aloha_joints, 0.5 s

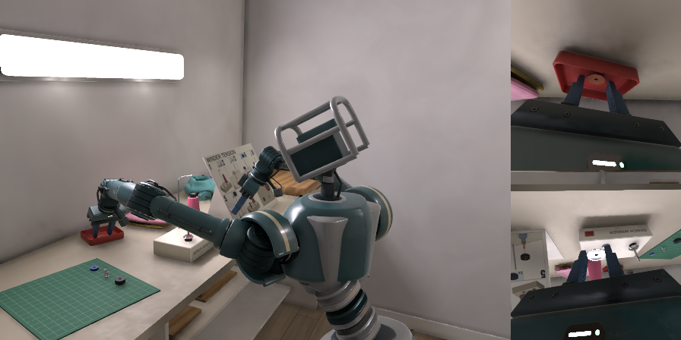R joints 106 19 -72 118 -94 89 -117, 367 44 134, 41 33 -85, -62 78 0, 31. L joints -66 144 49 55 114 -52 12, 694 370 25, 50 1 -86, -1 100 0, 40. Torso joints 223. Base. Camera -648 864 553, 73 -65 -21, -66 -75 3
[-1.156, 2.513, 0.858, 0.953, 1.998, -0.901, 0.217, 0.36, 1.855, 0.328, -1.254, 2.058, -1.632, 1.545, -2.037, 0.29, 0.223, 0.000, 0.000, 0.000]

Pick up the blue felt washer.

[-1.025, 2.447, 0.832, 1.049, 2.001, -1.039, 0.259, 0.36, 1.855, 0.328, -1.254, 2.058, -1.632, 1.545, -2.037, 0.25, 0.223, 0.000, 0.000, -0.001]
